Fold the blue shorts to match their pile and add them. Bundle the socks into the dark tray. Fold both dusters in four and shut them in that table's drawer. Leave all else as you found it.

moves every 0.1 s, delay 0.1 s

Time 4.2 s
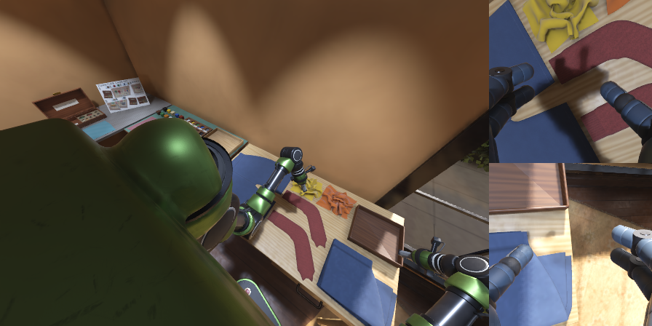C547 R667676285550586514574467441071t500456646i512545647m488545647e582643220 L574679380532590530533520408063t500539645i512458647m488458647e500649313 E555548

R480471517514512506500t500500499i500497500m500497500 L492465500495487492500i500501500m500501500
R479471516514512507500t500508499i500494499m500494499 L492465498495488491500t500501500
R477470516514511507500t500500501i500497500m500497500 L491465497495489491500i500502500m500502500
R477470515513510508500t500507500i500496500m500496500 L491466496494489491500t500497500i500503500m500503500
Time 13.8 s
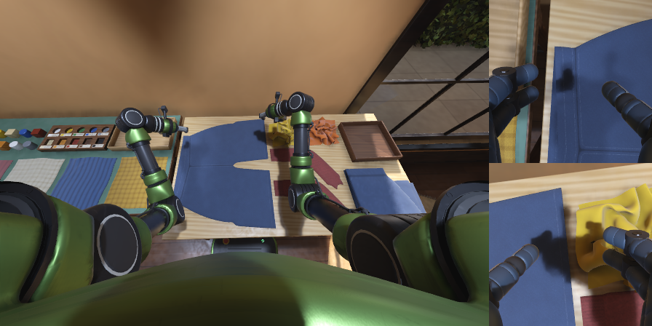C562 R534653398500587550600500501060t500461645i512538646m488538646e554641292 L419653377500586550600500501059t500539646i512462647m488462647e431645279 E500562

hold
hold
R495503505499500500500 L503502503498500500500
R488506512498500500500 L505505509495500500500
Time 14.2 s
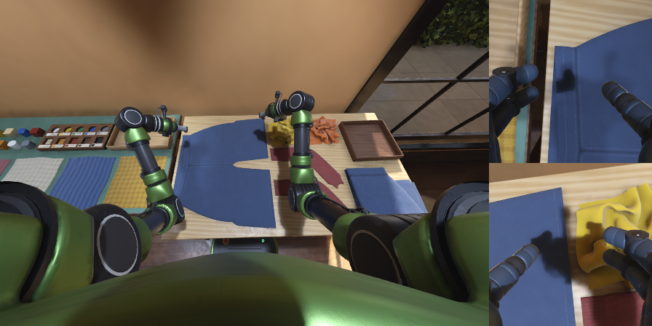C562 R533653398500587550600500501060t500461645i512538646m488538646e554641292 L419653377500587550600500501059t500539646i512462647m488462647e431646279 E500562

R479510522497500500500 L507509515492500500500
R474514527496500500500 L509513520490500500500
R473518530495500500500 L509517521488500500500
R474520529495500500500 L509520520487500500500
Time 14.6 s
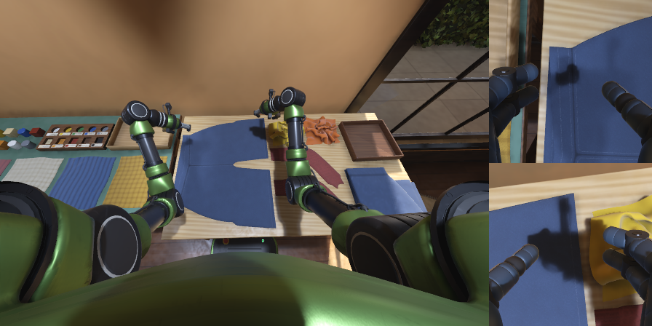C562 R526657406500589546600500501060t500461645i512538646m488538646e551638298 L421657383500591542600500501059t500539646i512462647m488462647e430644285 E500562

R478523527496499500500 L507522517487499500500
R482525525496499500500 L506524515488499500500
R487527522496500500500 L505526513488499500500
R491528521495500500500 L504528511487500500500
